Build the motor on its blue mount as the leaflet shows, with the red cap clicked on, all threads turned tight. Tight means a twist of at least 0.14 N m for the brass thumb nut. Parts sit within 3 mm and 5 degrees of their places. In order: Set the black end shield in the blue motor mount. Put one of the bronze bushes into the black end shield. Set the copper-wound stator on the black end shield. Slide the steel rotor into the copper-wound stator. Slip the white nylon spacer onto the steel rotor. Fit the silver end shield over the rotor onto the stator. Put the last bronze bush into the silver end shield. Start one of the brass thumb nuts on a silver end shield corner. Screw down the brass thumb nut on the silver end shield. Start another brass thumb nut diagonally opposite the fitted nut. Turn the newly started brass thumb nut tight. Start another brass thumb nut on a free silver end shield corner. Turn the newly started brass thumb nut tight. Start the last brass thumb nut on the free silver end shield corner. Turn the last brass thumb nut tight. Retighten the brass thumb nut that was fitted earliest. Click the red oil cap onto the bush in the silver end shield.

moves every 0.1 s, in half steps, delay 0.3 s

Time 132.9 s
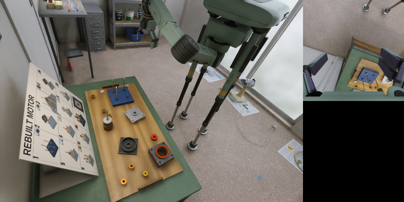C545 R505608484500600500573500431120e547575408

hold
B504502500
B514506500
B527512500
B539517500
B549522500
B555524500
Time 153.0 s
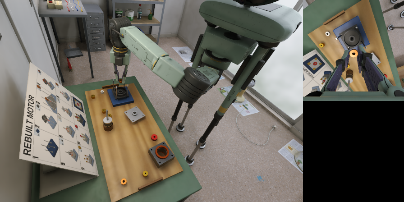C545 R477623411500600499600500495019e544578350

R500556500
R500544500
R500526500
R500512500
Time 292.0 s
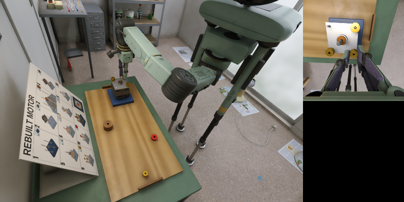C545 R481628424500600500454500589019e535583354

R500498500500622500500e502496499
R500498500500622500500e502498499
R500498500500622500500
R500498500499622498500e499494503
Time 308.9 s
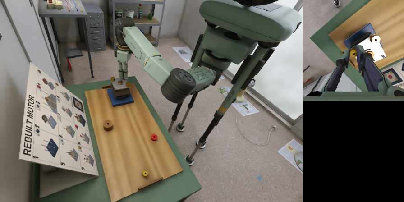C545 R480628424500600500477500403019e535583354

hold
R497500499501500502510
R497500499501500502508
hold
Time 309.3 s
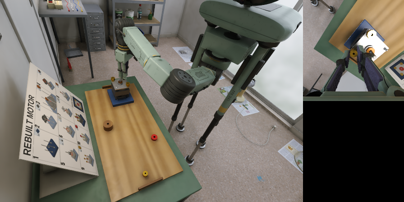C545 R480628424501600500458500409018e534584354

hold
hold
hold
R502474499500488500509
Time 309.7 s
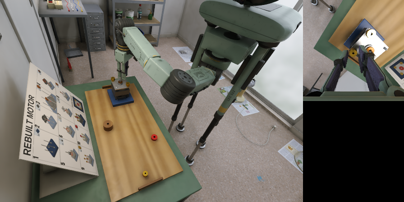C545 R480628424500600500458500409026e535584354

R504446492500476500500
R511434466498460501500
R519444437500446500500
R524476417502440499500
R529506402500436500500e581490452
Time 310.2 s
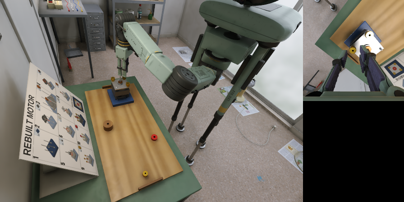C545 R481620423500600500469500405035e536581354

R531526401499438498500e584500452
R530530399499438498500e584504457
R531530401500440500500
R531530401500440500500
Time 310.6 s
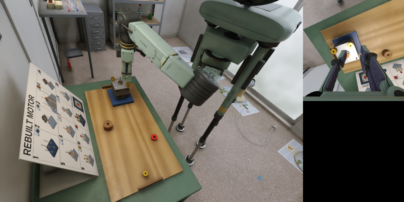C545 R486617405499600500514500401035e549576347

R531530398500438500500
R531530398499436498500
R531530398499438498500
R531530398500438500500
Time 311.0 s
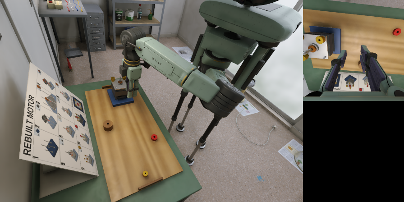C545 R493623384500600500555501417035e567578338

R529530402500440500500
R530530399500438500500
R530530399497438499500
R531530398497438499500
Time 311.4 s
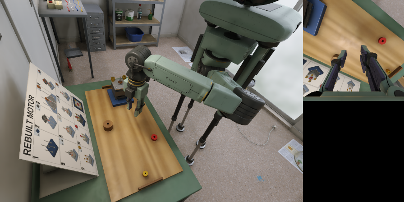C545 R500630362500600501587501450035e583580334

R529530402500440500500
R531530401500438500500
R531530398498438501500
R531530398498438501500
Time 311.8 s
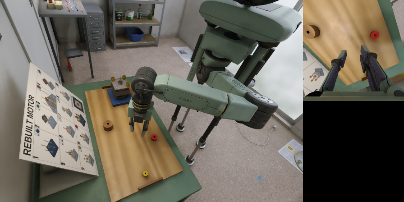C545 R506636341500600500600500493035e595582333

R530528404499440498500
R528528408499442498500
R520532432498454501500
R511532462498468501500
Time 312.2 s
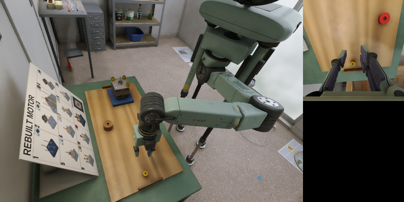C545 R513643320500600501593500538035e602585333

R505522485497482499500
R499506496
hold
hold
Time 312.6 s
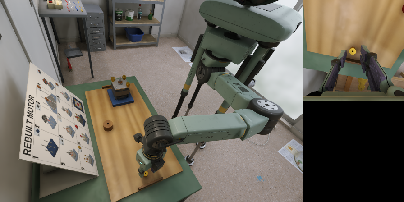C545 R517649308500600501578500563035e603588333

R498516501
R498528501501500502492
R498524501
R500512500500500500500
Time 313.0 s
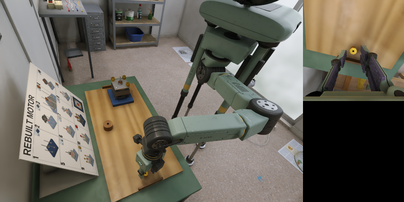C545 R516649307500600500576500565035e603588333

R500504500
hold
R500500500500500500484
hold
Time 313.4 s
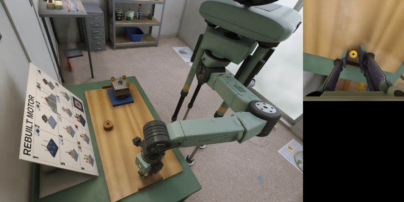C545 R516654307500600500576500565027e603590332

hold
hold
hold
hold
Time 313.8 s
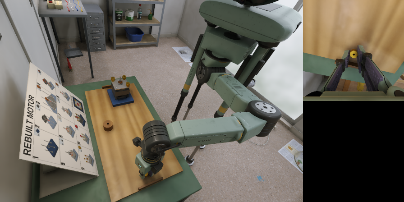C545 R516654307500600500576500565019e603590332

R494482513500484500504
R485466532500462500500
R472462559500442500500
R464468581502428499500
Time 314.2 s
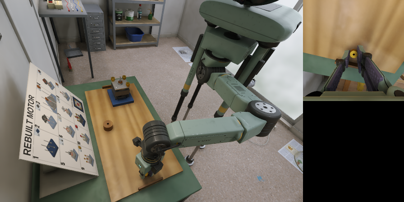C545 R516654307500600500576500565018e603590332

R459470594502418499500
R458470597500416500500
R458470597500416500500
R458470597501416502500e458480506
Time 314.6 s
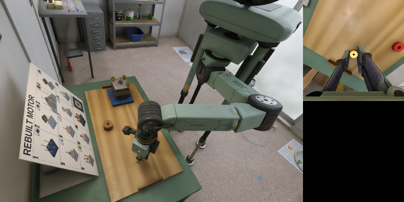C545 R511647319500600500546500589018e600584333

R458470597503416501500e453496502
R459472594502416499500e449498502
R455470596500414500500e439506502
R458470597500416500500e438498507
